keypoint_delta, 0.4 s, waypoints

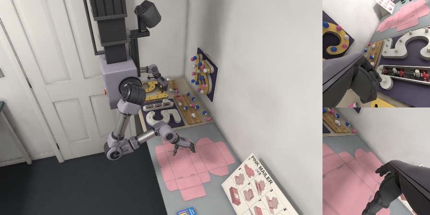R 117 1117 936, 4 99 -10, 92 0 39, 96, tips 15 -12 123, 26 105 124, 5 106 125, -16 106 122, -40 102 103. L -9 1157 1640, -1 100 2, -83 -2 56, 0, tips 21 -44 81, 20 -45 124, 5 -43 75, -11 -40 66, -27 -37 59. Base. Camera 2082, -1 63 78, 100 2 0

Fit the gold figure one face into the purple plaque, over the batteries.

R500500500501500500501500500t500500500 L466458526506500500497499490t500500500i500499500m500500500r500500500l500500500 B500500500
